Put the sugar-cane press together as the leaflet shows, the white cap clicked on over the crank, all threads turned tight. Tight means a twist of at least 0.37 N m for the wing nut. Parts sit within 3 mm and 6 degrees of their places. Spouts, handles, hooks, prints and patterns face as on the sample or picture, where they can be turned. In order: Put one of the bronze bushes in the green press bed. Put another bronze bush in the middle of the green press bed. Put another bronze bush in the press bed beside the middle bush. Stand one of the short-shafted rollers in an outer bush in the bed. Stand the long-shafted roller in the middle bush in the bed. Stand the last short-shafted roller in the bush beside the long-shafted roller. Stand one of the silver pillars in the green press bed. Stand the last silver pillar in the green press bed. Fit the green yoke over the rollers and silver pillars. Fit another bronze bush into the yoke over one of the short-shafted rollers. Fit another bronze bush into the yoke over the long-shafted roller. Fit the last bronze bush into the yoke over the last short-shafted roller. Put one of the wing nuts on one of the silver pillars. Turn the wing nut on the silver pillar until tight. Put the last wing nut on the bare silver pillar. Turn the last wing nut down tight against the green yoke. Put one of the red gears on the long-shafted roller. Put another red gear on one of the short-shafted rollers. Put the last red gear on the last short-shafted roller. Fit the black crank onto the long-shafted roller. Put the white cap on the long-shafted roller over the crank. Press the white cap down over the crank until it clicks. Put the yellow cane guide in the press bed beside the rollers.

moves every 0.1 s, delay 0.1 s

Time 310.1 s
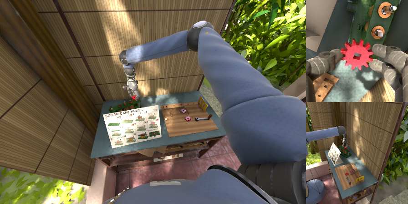C546 R456657418501600500437500578050t500463676i515536678m485535678e555532385 E487546

R472495499501497501500e471503499
R480498498501498500500e479502498
R487499498
R490499498500498500500
R493498499
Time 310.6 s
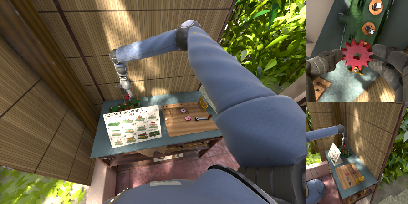C546 R444655418501600500434500575050t500463676i515536678m485535678e541531383 E487546

R495499499
R497498499
R498498498
hold
hold
R499498499
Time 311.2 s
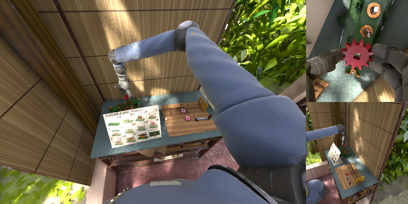C546 R443655418500600500433500575050t500463676i515536678m485535678e539532383 E487546

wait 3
R496499498
R492501498
R487503497
R484504497501500500500
R484504497
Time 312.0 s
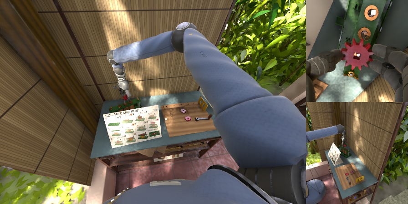C546 R439657418500600500433500575050t500463676i515536678m485535678e536533383 E487546

R485504497
R489504497
R493503498501500500500
R497502499
R499503498
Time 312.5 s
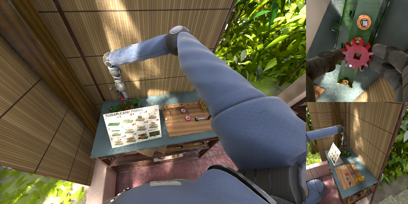C546 R433660417501600501433500575050t500463676i515536678m485535678e530536383 E487546

R499503498
R499504499
R499506499e496506500
R500508498e496506500
R500507498e496507500
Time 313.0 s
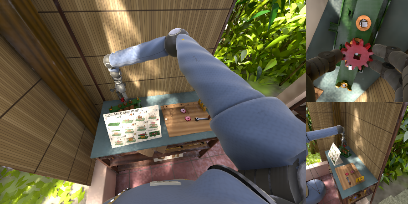C546 R433663417500600501433499575050t500463676i515536678m485535678e529538383 E487546

R500506498500499500500e496508500
R499506499e496508500
R499509499500499500500e496510500
R499511499e495511500
R499511499e496511500
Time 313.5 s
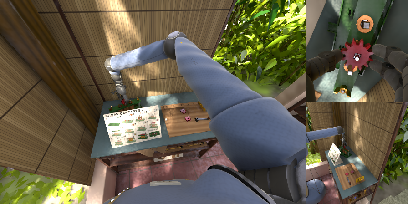C546 R433669417501600501433500574050t500463676i515536678m485535678e528541383 E487546

R499509498e494508499
R500508498
R500504499
R500504499t500508499i500491498m500493498
hold
